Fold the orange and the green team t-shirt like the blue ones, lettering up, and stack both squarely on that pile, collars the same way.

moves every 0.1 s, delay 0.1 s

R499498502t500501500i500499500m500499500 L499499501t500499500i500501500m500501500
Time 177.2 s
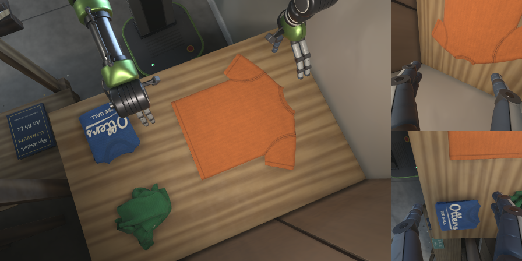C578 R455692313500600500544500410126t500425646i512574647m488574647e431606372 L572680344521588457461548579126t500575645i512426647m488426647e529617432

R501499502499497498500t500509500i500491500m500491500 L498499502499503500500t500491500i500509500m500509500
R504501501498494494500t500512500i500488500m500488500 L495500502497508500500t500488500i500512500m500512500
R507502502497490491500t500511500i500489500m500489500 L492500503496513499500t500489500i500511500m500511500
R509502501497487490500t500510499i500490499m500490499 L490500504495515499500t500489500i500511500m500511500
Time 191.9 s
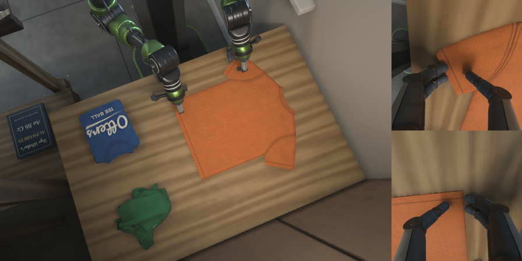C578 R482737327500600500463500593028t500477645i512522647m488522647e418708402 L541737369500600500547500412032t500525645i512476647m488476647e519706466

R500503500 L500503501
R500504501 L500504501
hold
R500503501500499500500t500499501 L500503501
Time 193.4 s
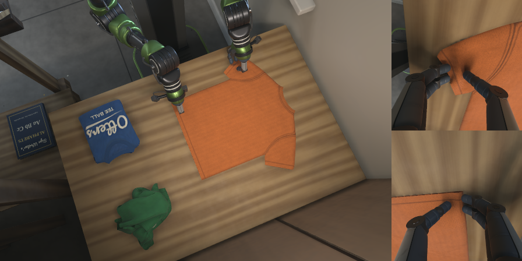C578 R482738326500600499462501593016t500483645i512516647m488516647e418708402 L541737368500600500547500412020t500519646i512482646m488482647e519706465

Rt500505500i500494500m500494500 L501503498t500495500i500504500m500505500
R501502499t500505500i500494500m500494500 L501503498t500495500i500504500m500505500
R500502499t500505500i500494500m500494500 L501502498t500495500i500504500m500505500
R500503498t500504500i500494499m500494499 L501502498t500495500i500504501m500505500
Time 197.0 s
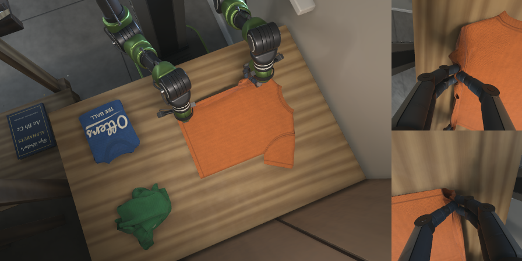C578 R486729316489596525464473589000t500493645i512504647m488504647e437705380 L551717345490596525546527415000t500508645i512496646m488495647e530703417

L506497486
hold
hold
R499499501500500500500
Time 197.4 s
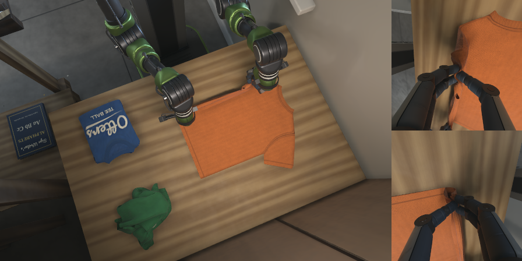C578 R487728314488595527465470589000t500493645i512504647m488504647e439705377 L553716341489595528545530416000t500508645i512496646m488495647e531702412

L499499501
hold
hold
hold
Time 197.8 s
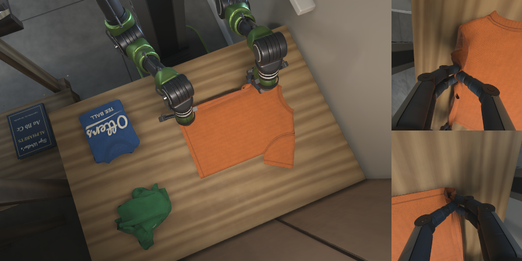C578 R487728314488595528465470589000t500493645i512504647m488504647e439705377 L553716341489595528545530416000t500508645i512496646m488495647e531702412

hold
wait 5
R501498497503500501500 L503498492502499501500
R503496494505500501500 L507498483504499502500
R504497490506500502500 L510499476506499503500
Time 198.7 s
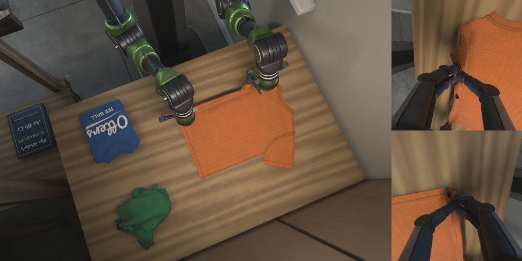C578 R487728314488595530465468588000t500493645i512504647m488504647e440704375 L553716339488595529545531417000t500508645i512496646m488495647e532700410

R504499489506500502500 L511502473506500503500
R504501489506500503500 L510505474506500503500
R504501490506500502500 L510507475506500502500
R504502491506500502500 L509509477506500502500
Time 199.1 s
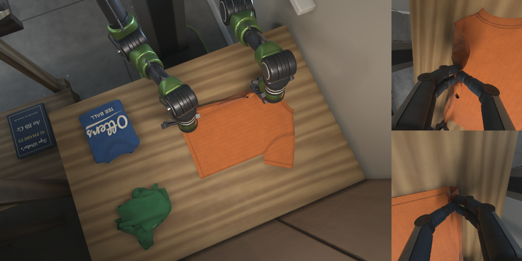C578 R489728310485592536466461585000t500493645i512504647m488504647e443702370 L557717331485592536544539419000t500507645i512496646m488495647e535695400

R503503491506500502500 L509511478506500502500
R503505492506500503500 L508514479506500503500
R503506492506500503500 L508516480506500503500
R503507493506500503500 L507517482506500502500
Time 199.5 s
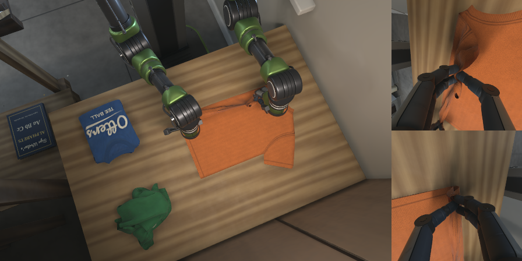C578 R490729307482589543467454582000t500493645i512504647m488504647e446699365 L560721324482588543543546423000t500507645i512496646m488495647e538690392

R503507493506500502500 L507518484505500502500
R502508494506500502500 L506519486505500502500
R502508495506500502500 L505521488505500502500
R502509496506500502500 L504522489506500502500
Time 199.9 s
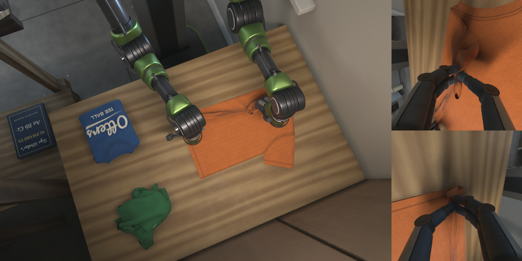C578 R491732305480585549468447579000t500493645i512504647m488504647e448697361 L562728319480585549542553426000t500507645i512496646m488495647e541685386

R502508496506500502500 L504521491505500502500
R501506498 L502515495504500502500
L501508498
hold
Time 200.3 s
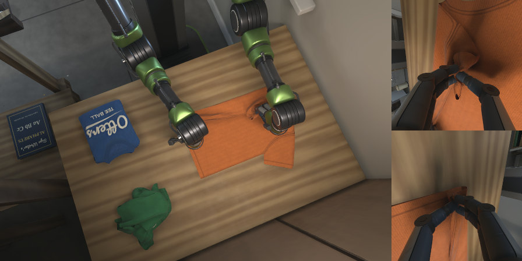C578 R491734304478582553469442576000t500493645i512504647m488504647e450695358 L563733316478582553540558429000t500507645i512496646m488495647e542680382

hold
hold
hold
hold
R500500500497500499500t500519489i500485492m500485492 L500499500496500498500t500481489i500514493m500517491
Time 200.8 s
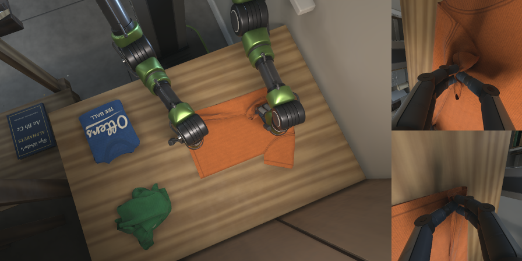C578 R491734304478582553469443576000t500493645i512504647m488504647e450695358 L563734316478582553540558429000t500507645i512496646m488495647e542680382

R500499499493500498500t500505495i500498496m500498496 L500499500493500497500t500495495i500501497m500503496
R501499498490500497500t500490500i500512499m500512499 L501498499490500496500t500511500i500486500m500487499
R501498498488500496500t500484501i500518500m500516500 L501497499488500495500t500517501i500481501m500483500
R501498498488499495500t500482502i500518501m500519501 L501498499487500495500t500519502i500480501m500480500
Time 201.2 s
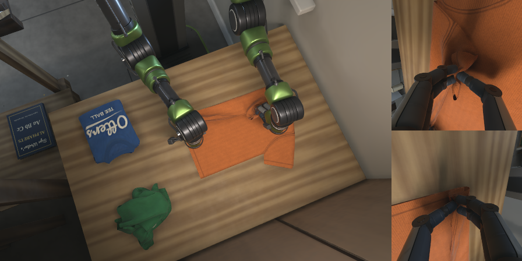C578 R492734303481587546468450581009t500486644i512513645m488512645e448697361 L563733315481587546542549424012t500515644i512486646m488487646e541684386

R501498497487499495500t500490501i500510501m500511501 L501498498487500494500t500510501i500489501m500488501
R501498497487500495500t500497501m500504501 L500498498487500495500i500496500m500495500
R501499497487500495500 L500498498487500494500
R501499497487500495500t500501500 L500499499487500495500
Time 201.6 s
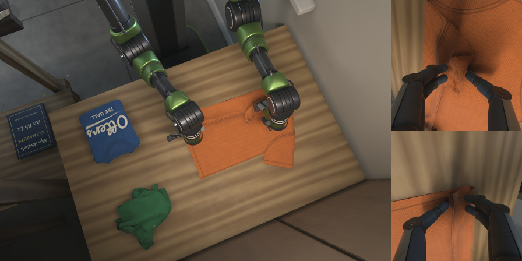C578 R492734301486593533465464587029t500476646i512522646m488522647e446700366 L564733314486594532545535418032t500525645i512476646m488476646e538690392

R501499497487500495500 L501499499487500495500
R501499498488500495500 L501499499488500495500
R501499498489500495500 L501499499489500495500
R500499499492500497500
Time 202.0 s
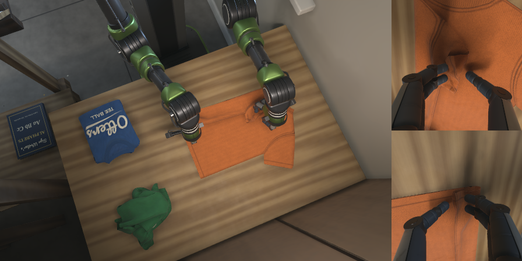C578 R493734300491598520463478591028t500477646i512522646m488522647e442702371 L564733313492598519547521414032t500525645i512476646m488476646e536694399

R500499500
L500499500
L500499500499500500500
hold
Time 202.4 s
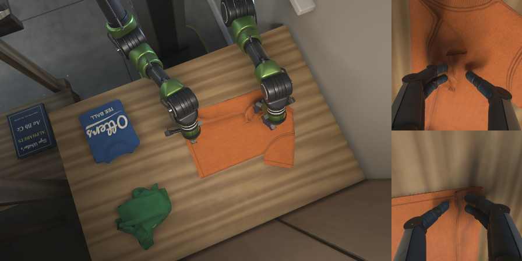C578 R493734300493598516463482591028t500477646i512522646m488522647e441703373 L564733313494599516547517413032t500525645i512476646m488476646e536695400

hold
hold
R500496500497500498500 L500502501496500498500
R500493500494500497500 L500505500491500496500
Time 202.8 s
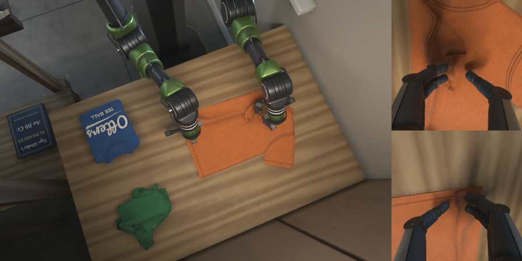C578 R493734300493599516463483591028t500477646i512522646m488522647e441703373 L564733313494599515547516413032t500525645i512476646m488476646e536695401

R501491499492500496500 L500506499488501495500
R501490498491500496500 L501505498487501495500
R501490497490500496500 L502503496490501496500
R502491495490500496500 L503502494
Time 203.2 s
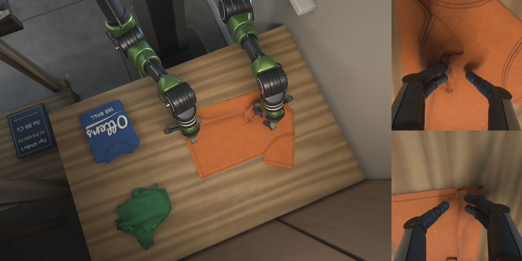C578 R494731299497600506463493592028t500477646i512522646m488522647e439704376 L565735312499600502547502412032t500525645i512476646m488476646e533699407

R502493494 L504501491
R502494493 L505500489
R503494491499500499500 L506499487
R504494490 L507499485
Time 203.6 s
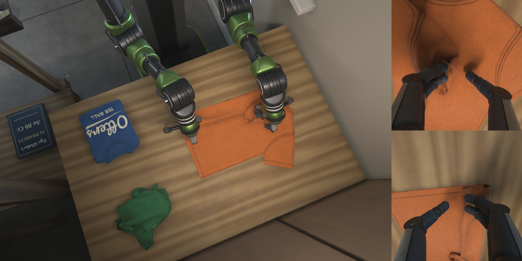C578 R494729296500600500462500593028t500477646i512522646m488522647e439704376 L566736308500600500547500411032t500525645i512476646m488476646e534698405

R505494488 L507499484
R505494487 L507499483
R506494485 L507499481
R506495483 L508498480
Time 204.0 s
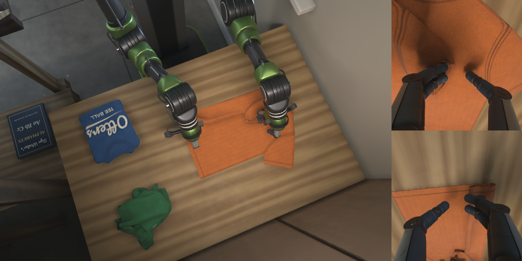C578 R496728292500600501462499593028t500477646i512522646m488522647e441703373 L569735302500600500547500411032t500525645i512476646m488476646e536695400

R507494481 L508494478
R508495480 L509490476
R509495479 L509483472
R509496477 L509477469
